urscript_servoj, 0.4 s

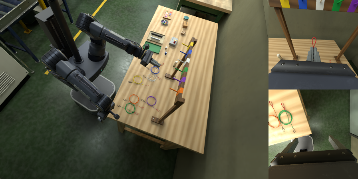R joints -14 29 -24 82 -9 68 -4, 512 -283 181, 0 0 -100, 0 -100 0, 110. L joints -71 53 -83 106 -30 -12 60, 627 172 314, 94 16 -31, 16 -99 -3, 1. Torso joints 458. Camera 729 -442 1080, -17 42 -89, 85 53 9
servoj([-0.2519, 0.5124, -0.4232, 1.4349, -0.1551, 1.1945, -0.0641]) # right
rq_move(0) # right
servoj([-1.2340, 0.9240, -1.4475, 1.8418, -0.5278, -0.2120, 1.0496]) # left
rq_move(252) # left
set_torso([0.458])

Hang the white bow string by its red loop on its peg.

servoj([-1.3197, 1.1872, -1.6804, 1.8698, -0.2999, -0.3540, 1.1317]) # left
rq_move(255) # left
